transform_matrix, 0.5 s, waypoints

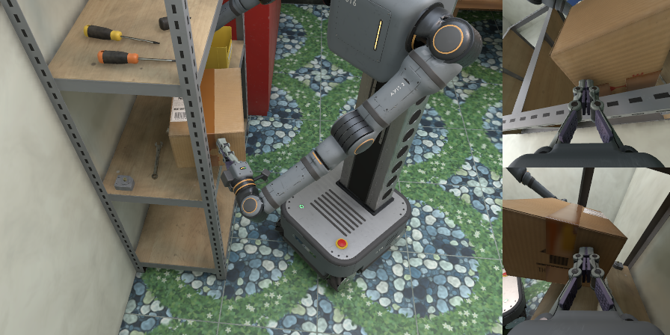R 357 -477 828, 61 79 -7, 78 -58 22, 0. L 479 -154 845, -24 -96 13, 28 -20 -94, 0. Camera 940 591 1812, -38 -50 -78, -78 63 -2
right matrix: -0.135 0.783 0.607 0.357 0.186 -0.582 0.792 -0.477 0.973 0.220 -0.067 0.828; gripper: 0.000
left matrix: -0.928 0.282 -0.244 0.479 0.194 -0.196 -0.961 -0.154 -0.319 -0.939 0.127 0.845; gripper: 0.000

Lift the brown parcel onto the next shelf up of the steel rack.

right matrix: -0.144 0.787 0.599 0.366 0.183 -0.574 0.798 -0.470 0.972 0.225 -0.062 0.835; gripper: 0.001
left matrix: -0.930 0.283 -0.236 0.480 0.183 -0.201 -0.962 -0.166 -0.319 -0.938 0.135 0.852
